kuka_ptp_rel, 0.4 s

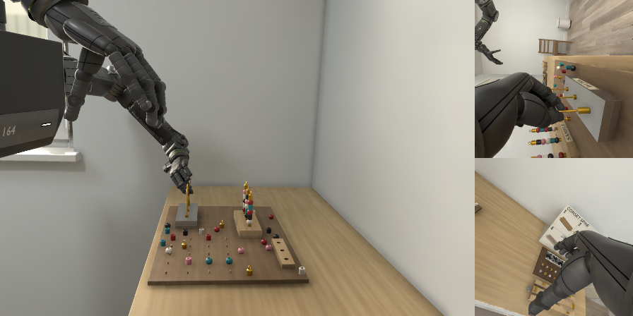R joints 141 81 -116 128 -96 79 -133, 434 -308 378, 0 0 -100, 100 0 0, 81, tips 13 -10 103, 18 89 104, 3 90 105, -11 90 102, -24 88 86. L joints 88 93 -131 97 -10 49 8, 371 381 86, 63 -28 -72, 22 96 -18, 0, tips 12 -34 105, 20 -45 106, 6 -44 105, -8 -34 53, -18 -33 48. Torso joints 813. Base. Camera 608 -711 416, -8 98 -20, 100 9 3

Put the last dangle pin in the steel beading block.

L: PTP_REL {A1 -1.57, A2 -1.85, A3 -3.32, A4 -4.03, A5 11.18, A6 5.43, A7 -11.90}
